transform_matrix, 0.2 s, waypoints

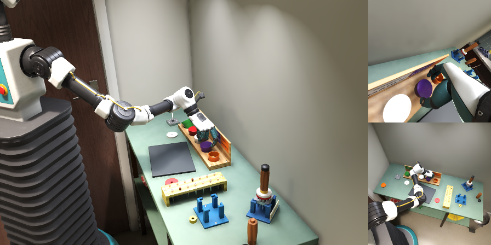R 327 -684 65, 0 0 -100, -26 -97 0, 59, tips 15 9 125, 24 83 126, 6 84 125, -10 40 62, -21 39 58. Base. Camera -948 -1223 873, 79 40 -46, 42 -90 -6
matrix: 0.965 -0.262 -0.001 0.327 -0.262 -0.965 0.003 -0.684 -0.002 -0.002 -1.000 0.065; gripper: 0.059; thumb: 0.015 0.009 0.125; index: 0.024 0.083 0.126; middle: 0.006 0.084 0.125; ring: -0.010 0.040 0.062; little: -0.021 0.039 0.058
base: 0.000 0.000 0.000

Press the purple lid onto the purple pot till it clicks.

matrix: 0.965 -0.261 -0.001 0.327 -0.261 -0.965 0.003 -0.684 -0.002 -0.003 -1.000 0.065; gripper: 0.044; thumb: 0.015 0.020 0.125; index: 0.023 0.071 0.126; middle: 0.006 0.072 0.125; ring: -0.010 0.040 0.066; little: -0.021 0.039 0.059
